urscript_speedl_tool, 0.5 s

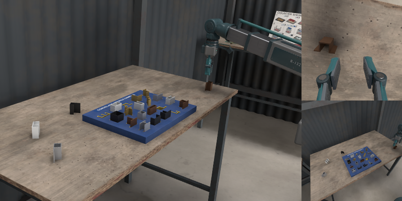R 325 494 1763, 0 100 0, -33 0 -94, 39. Base. Camera 1465, 2 36 93, 100 -6 0

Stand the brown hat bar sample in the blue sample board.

speedl(in_tool([0.004, -0.083, 0.049, -0.01, -0.01, 0.22]), a=5)
rq_move(151)
set_base([0.000, 0.000, 0.000])
